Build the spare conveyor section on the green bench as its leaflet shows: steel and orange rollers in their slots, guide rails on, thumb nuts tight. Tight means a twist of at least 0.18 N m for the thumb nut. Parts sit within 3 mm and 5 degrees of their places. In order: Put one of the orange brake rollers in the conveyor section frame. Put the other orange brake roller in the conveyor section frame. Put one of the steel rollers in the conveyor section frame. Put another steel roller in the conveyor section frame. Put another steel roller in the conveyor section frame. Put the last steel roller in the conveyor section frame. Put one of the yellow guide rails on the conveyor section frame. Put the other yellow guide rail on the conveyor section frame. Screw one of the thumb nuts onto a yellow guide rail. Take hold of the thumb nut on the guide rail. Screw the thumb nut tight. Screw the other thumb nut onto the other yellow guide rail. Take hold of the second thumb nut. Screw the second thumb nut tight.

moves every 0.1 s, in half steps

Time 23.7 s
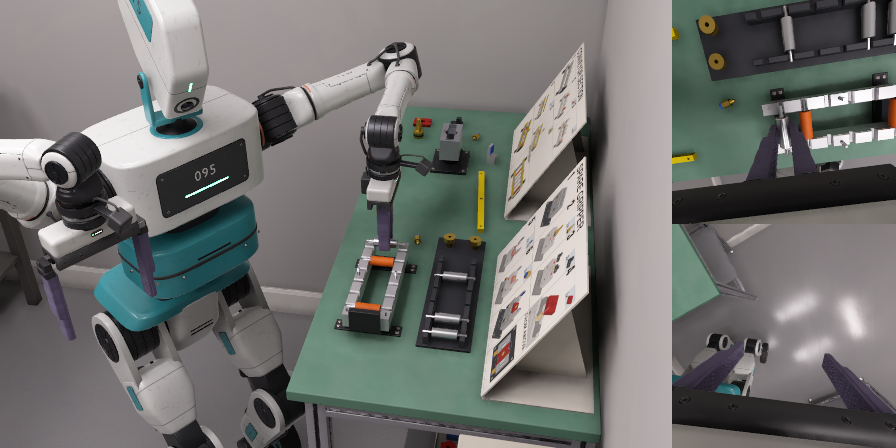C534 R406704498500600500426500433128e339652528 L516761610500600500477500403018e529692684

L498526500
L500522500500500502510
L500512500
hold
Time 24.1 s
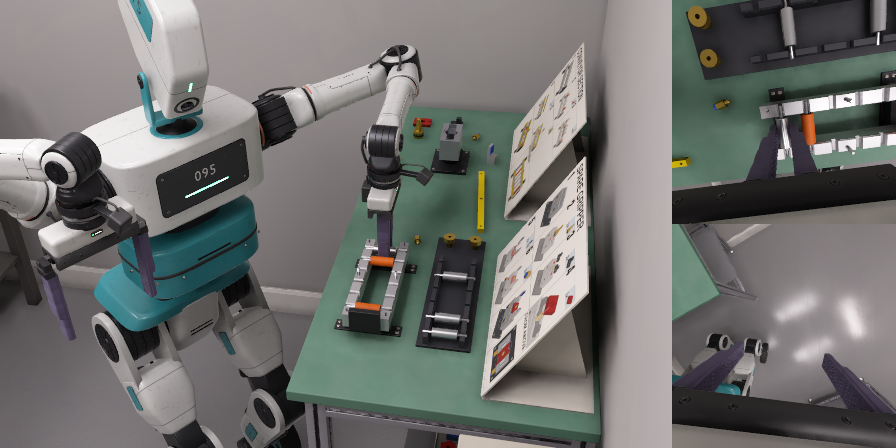C534 R406704498500600500426500433128e339652528 L515765610500600500477500403018e529693684

hold
hold
hold
hold
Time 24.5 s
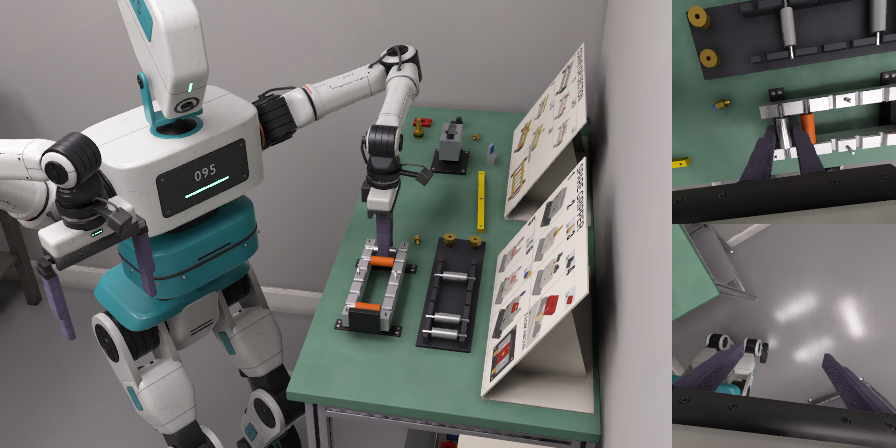C534 R406704498500600500426500433128e339652528 L515765610500600500477500403028e529693684

hold
L502474500
L506448496
L526442486e498474490
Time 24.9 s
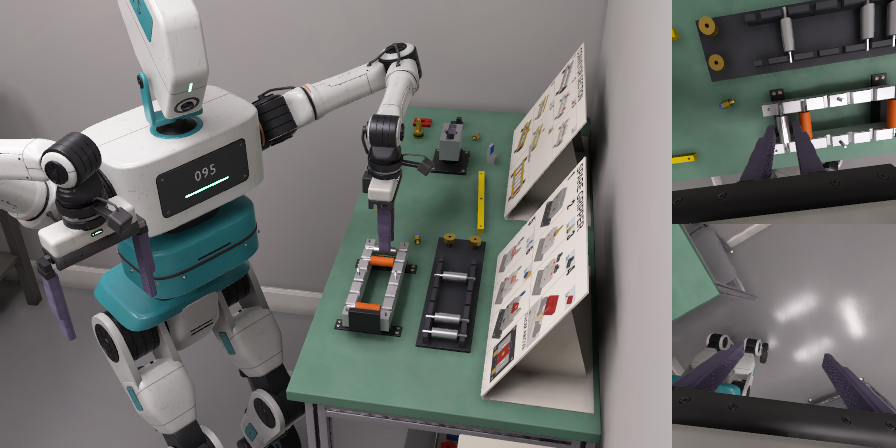C534 R406704498500600500426500433128e339652528 L517758609500600499477499403028e529692684

L552448476502500500503
L572466470
L582484464500500500504
L584496462
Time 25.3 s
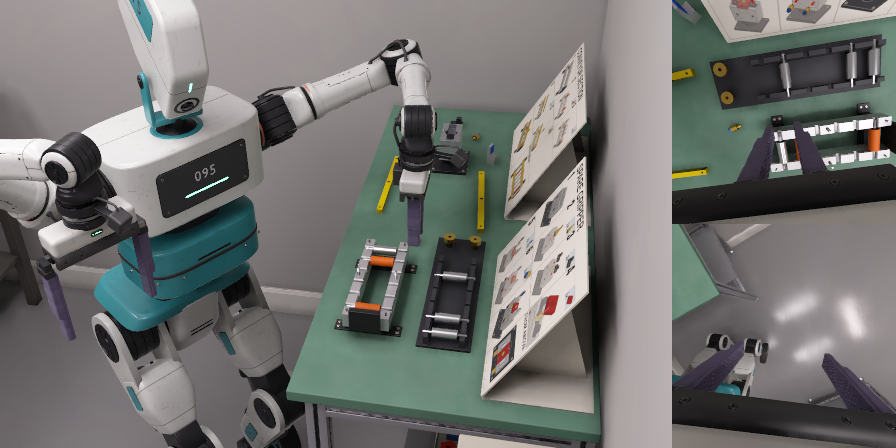C534 R406704498500600500426500433128e339652528 L533751602499600500477500403032e530687678

L584502462e508486458
L580516464
L572530468
L546542480
